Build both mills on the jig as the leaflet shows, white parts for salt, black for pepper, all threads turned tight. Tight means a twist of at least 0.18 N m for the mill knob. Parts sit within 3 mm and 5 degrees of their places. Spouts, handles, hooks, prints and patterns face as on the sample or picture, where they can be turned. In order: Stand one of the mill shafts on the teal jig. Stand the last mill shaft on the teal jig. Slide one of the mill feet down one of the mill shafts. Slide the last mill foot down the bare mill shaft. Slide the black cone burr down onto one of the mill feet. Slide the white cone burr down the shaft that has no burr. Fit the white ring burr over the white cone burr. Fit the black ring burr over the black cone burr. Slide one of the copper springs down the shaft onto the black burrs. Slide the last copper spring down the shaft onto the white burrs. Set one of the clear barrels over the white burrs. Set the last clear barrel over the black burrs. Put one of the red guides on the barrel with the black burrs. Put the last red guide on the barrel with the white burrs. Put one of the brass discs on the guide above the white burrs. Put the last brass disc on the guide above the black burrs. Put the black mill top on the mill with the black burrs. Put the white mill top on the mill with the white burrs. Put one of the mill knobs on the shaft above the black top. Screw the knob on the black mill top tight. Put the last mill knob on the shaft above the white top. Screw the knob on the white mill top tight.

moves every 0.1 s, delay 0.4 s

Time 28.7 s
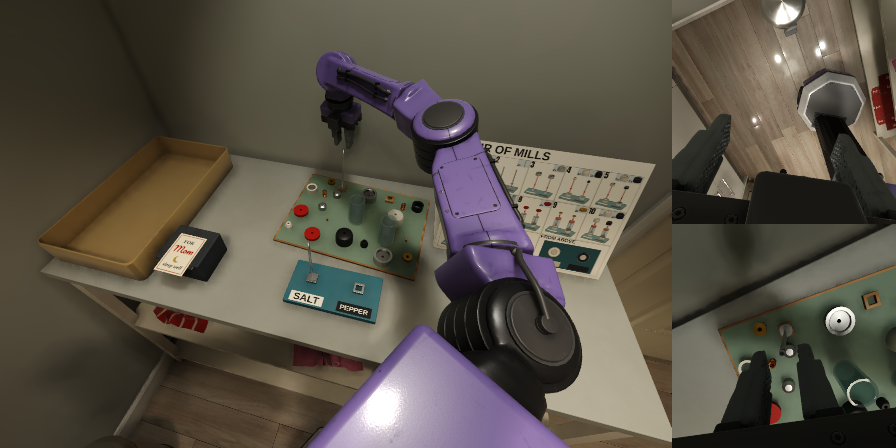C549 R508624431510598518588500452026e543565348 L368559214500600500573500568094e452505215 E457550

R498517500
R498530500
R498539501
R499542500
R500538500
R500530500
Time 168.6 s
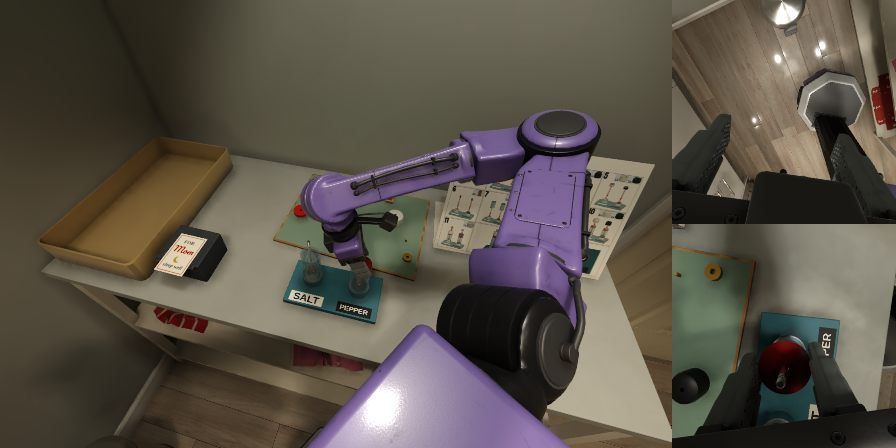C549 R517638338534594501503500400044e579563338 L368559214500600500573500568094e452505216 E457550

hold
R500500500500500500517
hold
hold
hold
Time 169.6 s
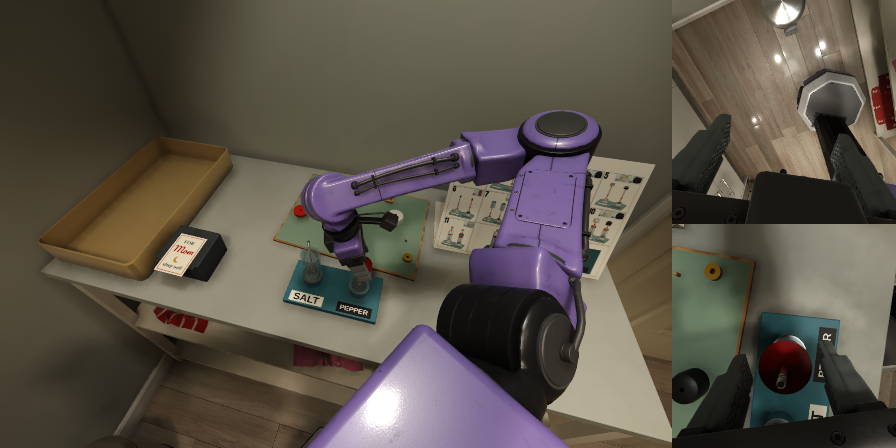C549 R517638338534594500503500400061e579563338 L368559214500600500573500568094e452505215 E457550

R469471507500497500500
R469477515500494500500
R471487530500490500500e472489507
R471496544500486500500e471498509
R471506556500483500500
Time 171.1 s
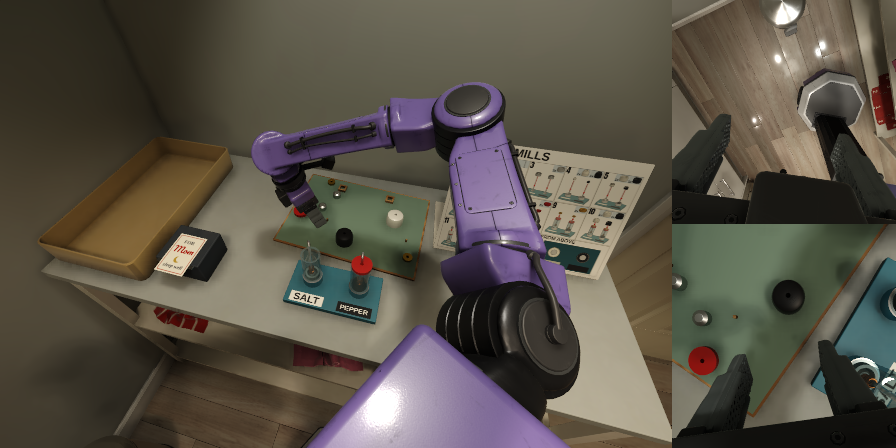C549 R488637376531594514545499411061e549558347 L368559214500600500573500568094e452505215 E457550

R481534546502485501500
R488531532502489500500
R494527520501493501500
R497518510
hold
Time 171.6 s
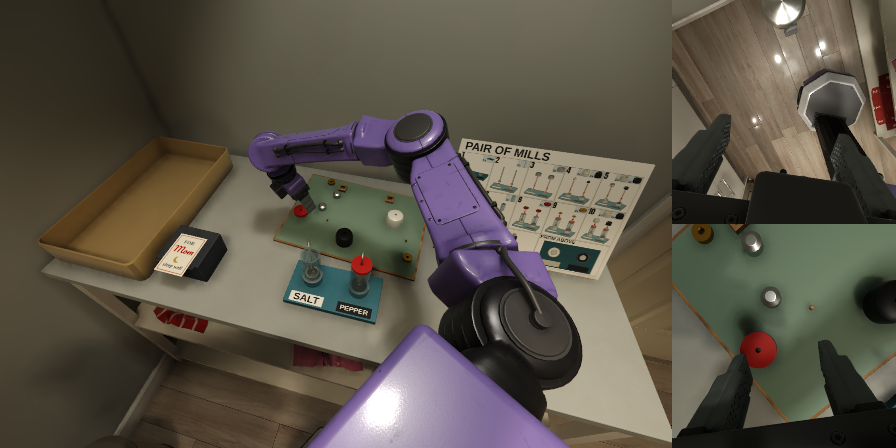C549 R478652400526594522568499427061e531571348 L368559214500600500573500568094e452505215 E457550

R500504501
hold
hold
hold
R500508500
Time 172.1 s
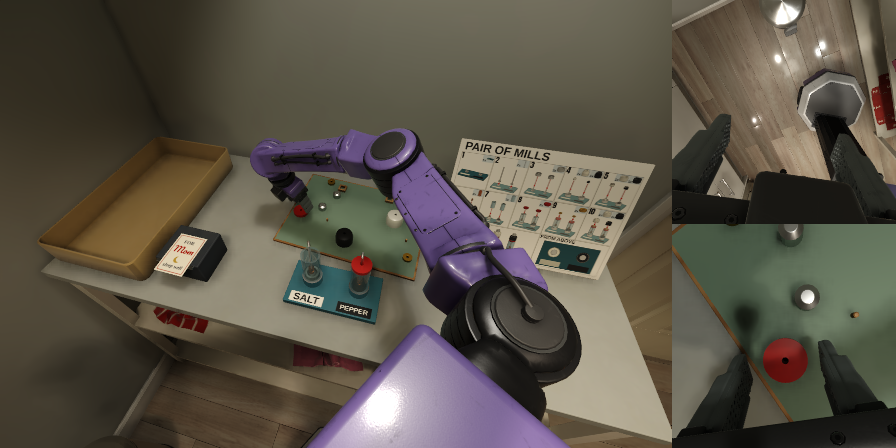C549 R476658405524594524572499431061e527576347 L368559214500600500573500568094e452505215 E457550

R500516500
R500522500e494515498
R500521500
R500515500
R500509500
hold
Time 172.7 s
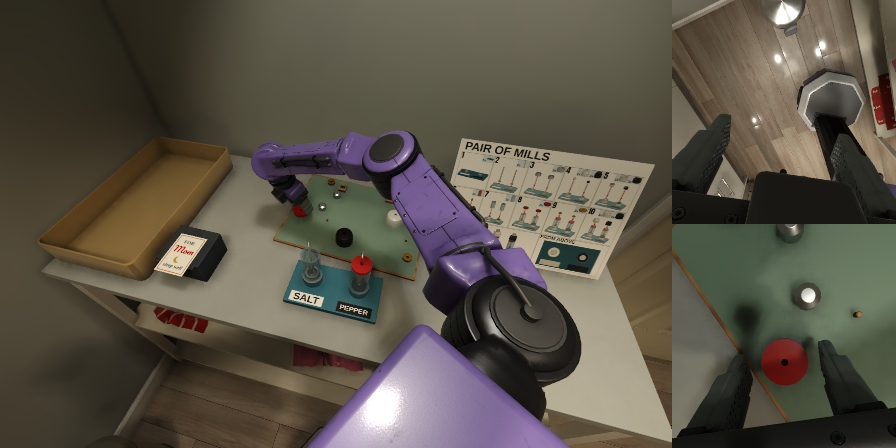C549 R476662405523594524572500431061e526578347 L368559214500600500573500568094e452505215 E457550

R500501500501500500478
hold
hold
hold
hold
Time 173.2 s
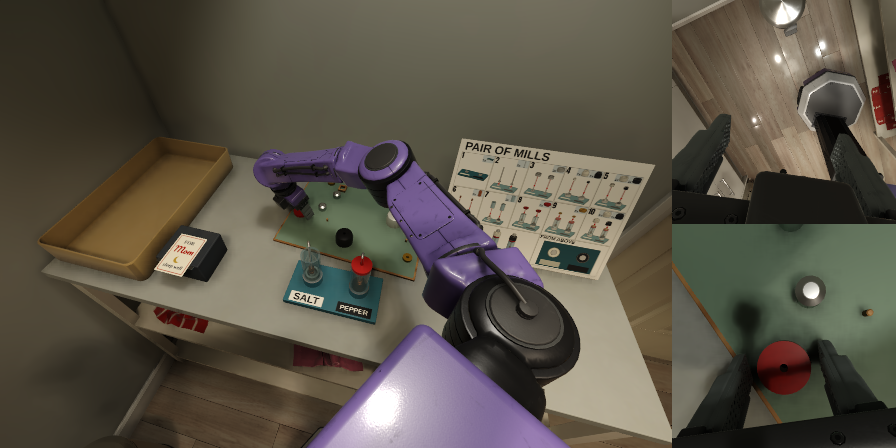C549 R476666405523594524572500431061e525581346 L368559214500600500573500568094e452505215 E457550

R501500500500500500491
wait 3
R500489500
R500478499500499500500
R501467494500496500500
R503463486499493500500
R505462473499489500500e535473506
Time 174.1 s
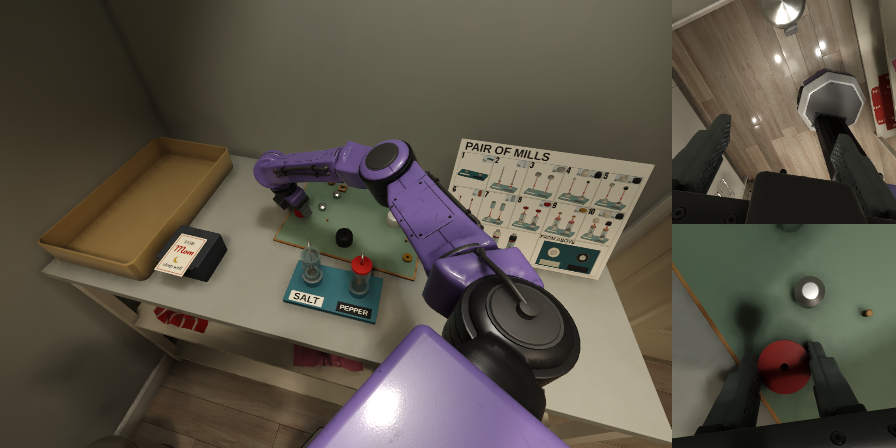C549 R476666405524594525572500431044e525581346 L368559214500600500573500568094e452505215 E457550

R508463461499486500500e545473504
R510462450500482500500e550474502
R511460445500480499500e550477499
R511455443500478499500
R510450444499477499500
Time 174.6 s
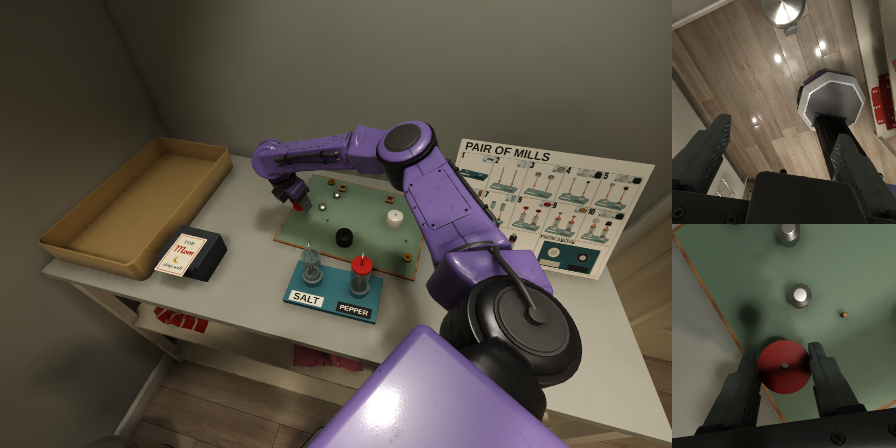C549 R477654401521594526577500437044e532573348 L368559214500600500573500568094e452505215 E457550

R510446446499476499500
R510445448499475499500
R510448447499476499500
R510453446500477500500e533493490
R511461442500479500500
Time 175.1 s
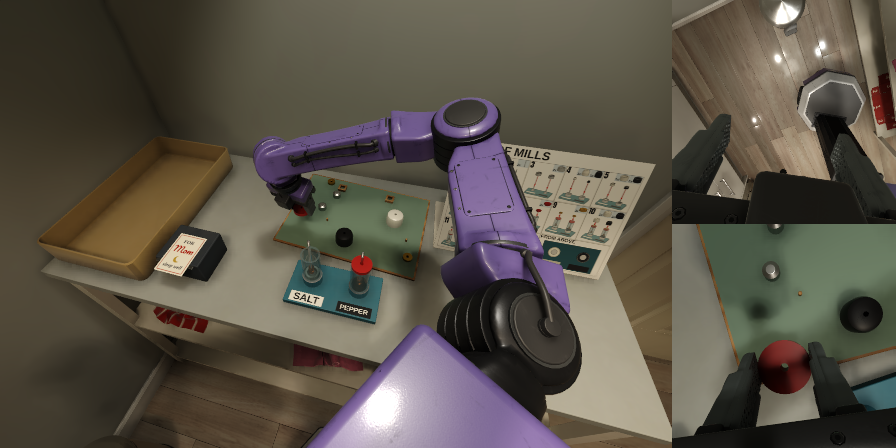C549 R481635379512594532593500463044e554562347 L368559214500600500573500568094e452505215 E457550

R511470441500481500500
R510483447499484499500
R508496456499488499500
R506509470499492499500
R503516483
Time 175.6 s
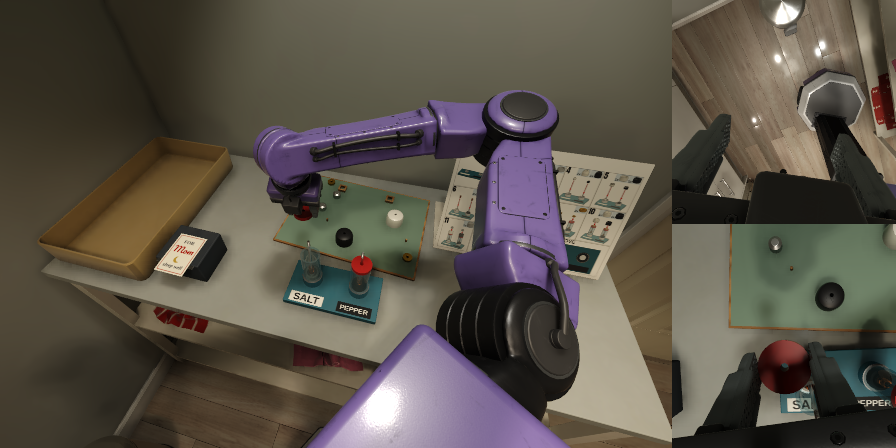C549 R484620360503594534599501489044e565559344 L368559214500600500573500568094e452505215 E457550

R502515493
hold
hold
R500501499
hold
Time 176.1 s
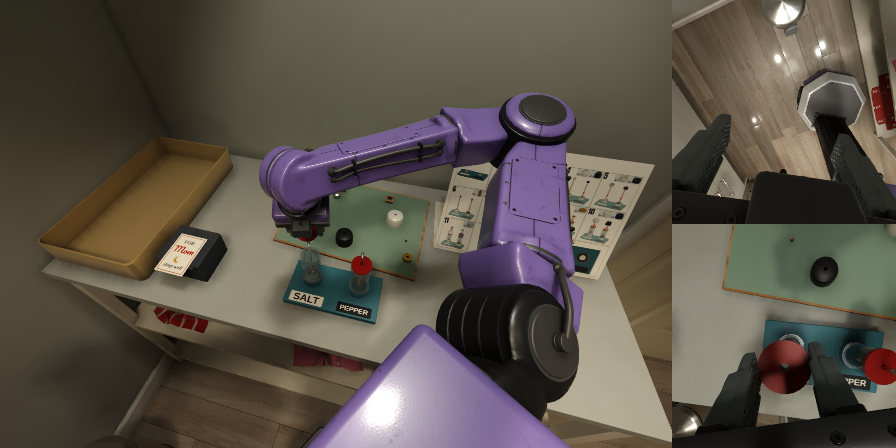C549 R487620347499594534600500502044e569560342 L368559214500600500573500568094e452505215 E457550

hold
hold
hold
R500501499
R500503499
R500504499
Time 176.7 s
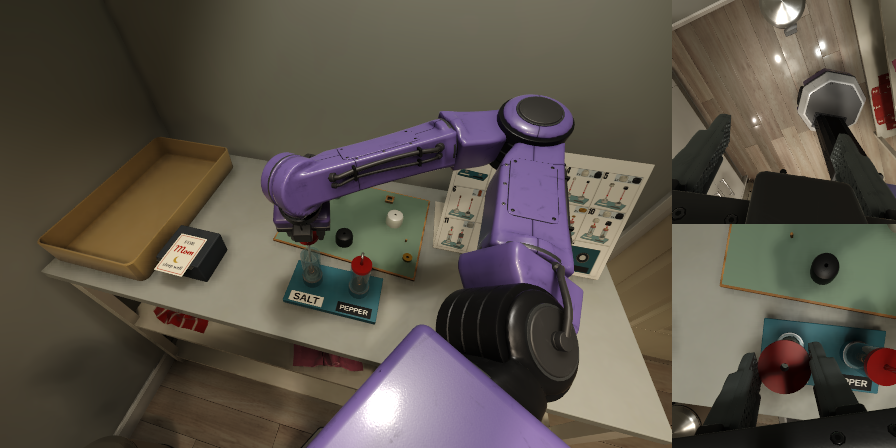C549 R487621346499594534600500503044e569560342 L368559214500600500573500568094e452505215 E457550

R500506500
R500507500
R500508500
R500508500
R500507500
R500507500
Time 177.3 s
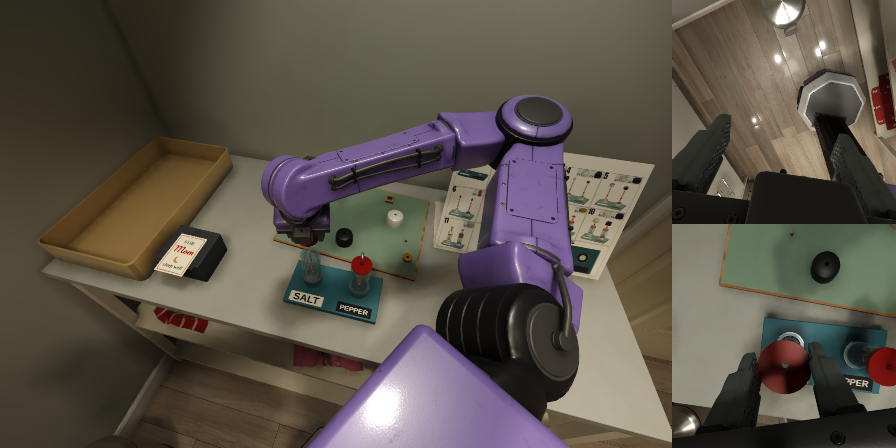C549 R487623346499594534600500503044e569560342 L368559214500600500573500568094e452505215 E457550

R500507499
R500508499
R500508500
R500508500
R500508500
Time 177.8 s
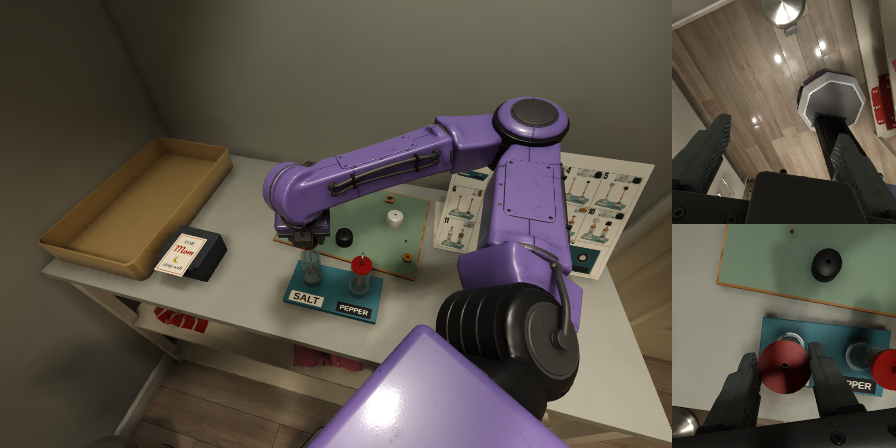C549 R487626346499594534600500503044e569561343 L368559214500600500573500568094e452505215 E457550

R500507500
R500507500
R500508500
R500508500e499506501
R500508500
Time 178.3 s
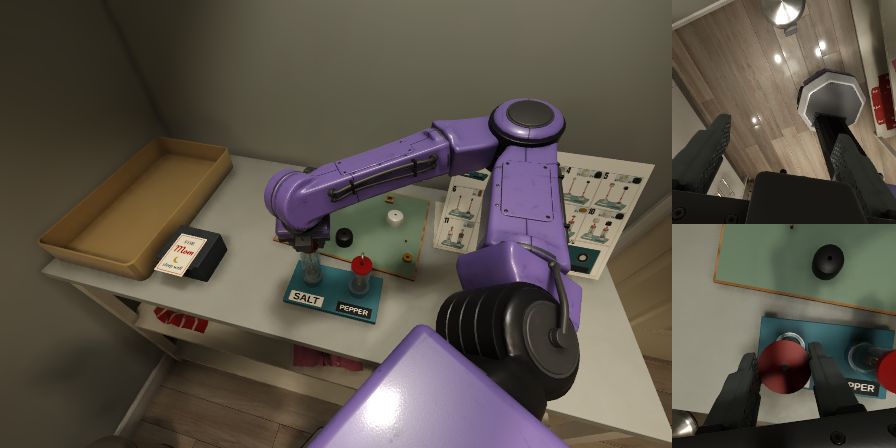C549 R487629346499594534600500503044e568562343 L368559214500600500573500568094e452505215 E457550

R500507500
R500508500
R500508499
R500508499
R500508499
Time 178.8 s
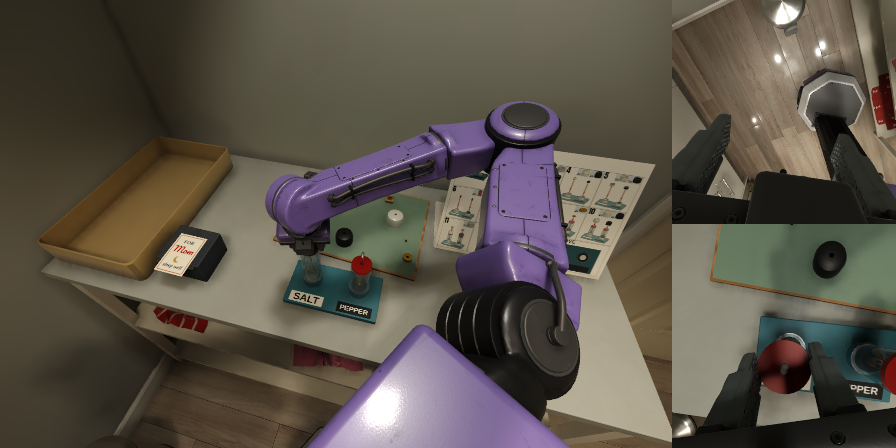C549 R487631346499594534600500503044e568563343 L368559214500600500573500568094e452505215 E457550

R500508500
R500508500
R500507500
R500507500
R500507500
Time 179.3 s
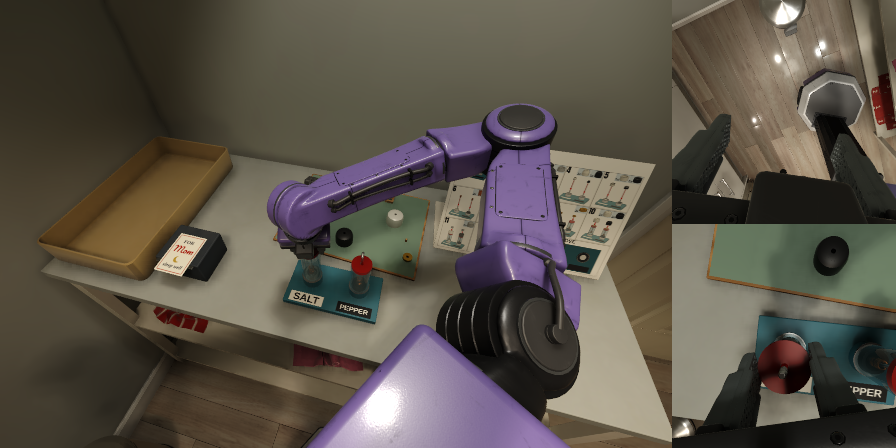C549 R487635346499594534600500503044e567564344 L368559214500600500573500568094e452505215 E457550

R500508500
R500507500
R500506500
R500500500
hold
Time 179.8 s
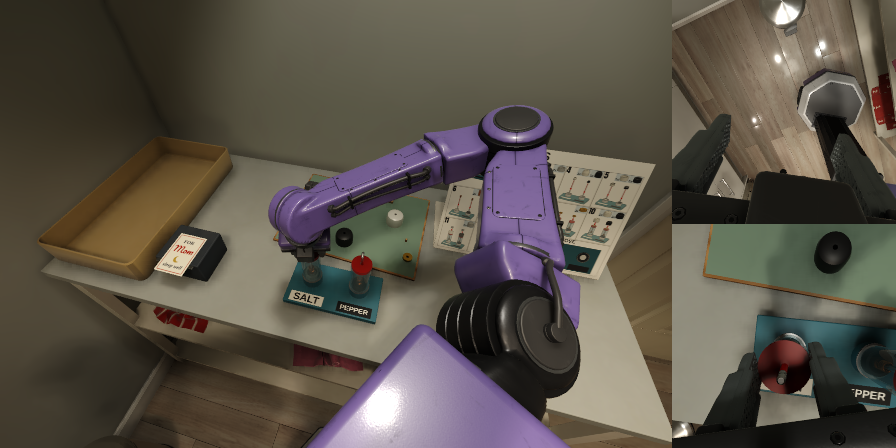C549 R487637346499594534600500503044e567565344 L368559214500600500573500568094e452505215 E457550

R500500500
hold
hold
hold
R500500500500500500517
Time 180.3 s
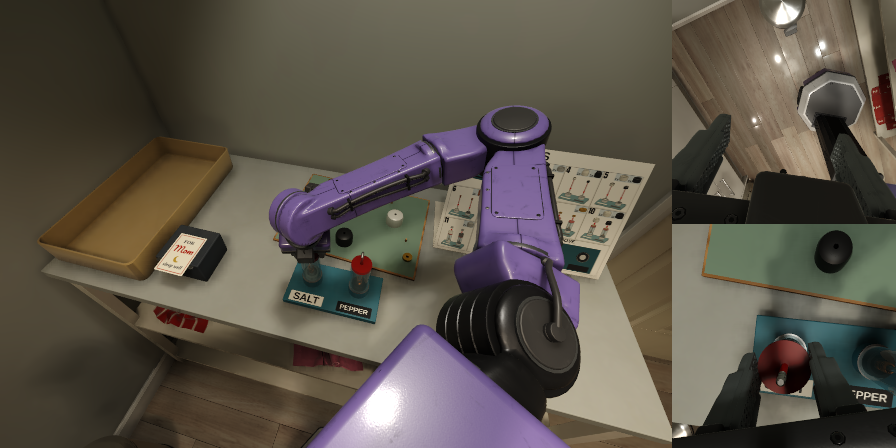C549 R487638346499594534600500503044e566565344 L368559214500600500573500568094e452505215 E457550

hold
R500500500
hold
hold
R500492499
R500481500
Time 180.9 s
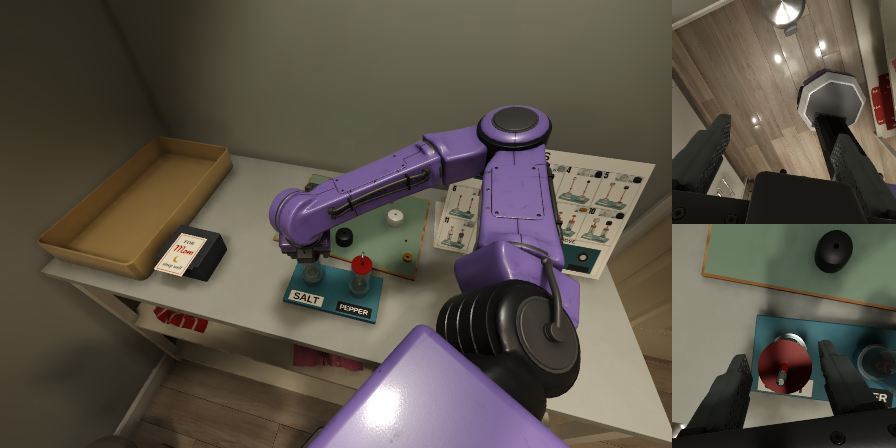C549 R487638346499594534600500503061e566565344 L368559214500600500573500568094e452505215 E457550

R499465500
R500452500
R503450500499501500500
R508455501498501500500
R521470505497502500500
R534485509496503500480
